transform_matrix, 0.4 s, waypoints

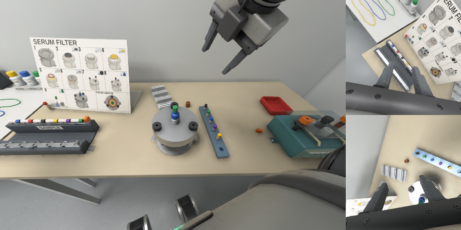R 359 -247 276, 50 -6 -86, -83 -32 -46, 70. L 460 312 315, 56 12 -82, 32 -94 8, 40. Base. Head -22 46. Camera 115 -30 384, 65 -26 -72, -37 -93 0
right matrix: 0.250 -0.828 0.502 0.359 -0.945 -0.323 -0.062 -0.247 0.213 -0.459 -0.862 0.276; gripper: 0.070
left matrix: 0.765 0.319 0.559 0.460 0.306 -0.944 0.120 0.312 0.567 0.079 -0.820 0.315; gripper: 0.040
base: 0.000 0.000 0.000
head: -0.379 0.801

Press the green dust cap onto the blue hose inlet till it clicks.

right matrix: 0.226 -0.793 0.565 0.362 -0.943 -0.323 -0.076 -0.265 0.244 -0.516 -0.821 0.288
left matrix: 0.765 0.319 0.559 0.460 0.306 -0.944 0.121 0.312 0.567 0.078 -0.820 0.315
head: -0.376 0.800
